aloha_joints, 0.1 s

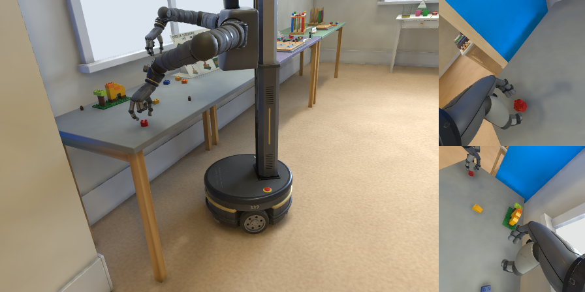R joints 96 71 -82 121 95 -64 7, 466 -222 972, 0 0 -100, 71 70 0, 46, tips 15 16 124, 23 77 126, 6 77 125, -10 40 66, -21 40 59. L joints 96 69 -115 123 43 -76 100, 486 342 808, 0 0 -100, -83 -56 0, 45, tips 15 -17 124, 24 -77 125, 6 -77 125, -10 -40 66, -21 -39 59. Torso joints 591. Base. Camera 219 1630 1266, -3 -90 -44, -100 7 -6
[1.683, 1.204, -2.011, 2.148, 0.746, -1.318, 1.738, 0.47, 0.015, -0.017, 0.124, 0.024, -0.077, 0.125, 0.006, -0.077, 0.125, -0.010, -0.040, 0.066, -0.021, -0.039, 0.059, 1.678, 1.235, -1.437, 2.110, 1.650, -1.114, 0.119, 0.48, 0.015, 0.016, 0.124, 0.023, 0.077, 0.126, 0.006, 0.077, 0.125, -0.010, 0.040, 0.066, -0.021, 0.040, 0.059, 0.591, 0.000, 0.000, 0.000]

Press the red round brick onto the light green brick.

[1.638, 1.188, -2.021, 2.129, 0.700, -1.290, 1.773, 0.37, 0.015, -0.022, 0.124, 0.024, -0.072, 0.125, 0.006, -0.073, 0.125, -0.010, -0.040, 0.066, -0.021, -0.039, 0.059, 1.679, 1.260, -1.451, 2.172, 1.512, -1.131, 0.318, 0.48, 0.015, 0.016, 0.124, 0.023, 0.077, 0.126, 0.006, 0.077, 0.125, -0.010, 0.040, 0.066, -0.021, 0.040, 0.059, 0.591, 0.000, 0.000, 0.000]
